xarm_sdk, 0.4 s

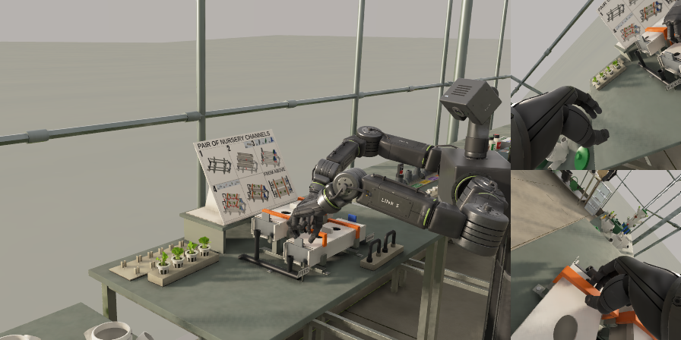R 531 37 950, 1 1 -100, 53 85 2, 11, tips 13 27 104, 20 51 105, 5 51 105, -8 34 47, -18 34 43. L 521 379 1055, 13 -5 -99, -93 34 -14, 27, tips 13 -20 104, 20 -59 105, 6 -59 105, -8 -34 55, -18 -33 50. Base. Camera 415 1665 1545, 17 -95 -24, -98 -18 2
right.set_servo_cartesian([531.3, 37.2, 949.7, 178.9, 0.3, 148.0])
right.set_gripper_position(117)
right.move_thumb(12.7, 27.1, 103.7)
right.move_index(20.0, 50.6, 104.8)
right.move_middle(5.1, 51.1, 104.6)
right.move_ring(-8.3, 34.5, 47.5)
right.move_little(-18.1, 33.9, 43.5)
left.set_servo_cartesian([521.3, 379.3, 1055.5, -172.0, 0.0, -110.1])
left.set_gripper_position(283)
left.move_thumb(13.1, -19.8, 104.0)
left.move_index(19.8, -59.3, 104.8)
left.move_middle(5.8, -59.0, 105.0)
left.move_ring(-7.9, -33.8, 55.4)
left.move_little(-17.6, -32.7, 49.7)
base.move(0.0, 0.0, 0.0)

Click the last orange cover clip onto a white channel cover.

right.set_servo_cartesian([531.1, 37.1, 927.1, 178.9, 0.3, 148.0])
right.set_gripper_position(0)
right.move_thumb(13.8, 41.6, 98.4)
right.move_index(18.7, 42.8, 102.1)
right.move_middle(4.9, 44.3, 101.7)
right.move_ring(-8.4, 34.6, 47.2)
right.move_little(-17.8, 34.0, 43.5)
left.set_servo_cartesian([521.0, 379.0, 1055.7, -172.0, 0.0, -110.1])
left.set_gripper_position(288)
left.move_thumb(13.2, -19.6, 104.0)
left.move_index(20.2, -60.1, 105.1)
left.move_middle(5.8, -59.7, 105.2)
left.move_ring(-7.9, -33.9, 55.5)
left.move_little(-17.4, -32.7, 49.7)
base.move(0.0, 0.1, 0.0)
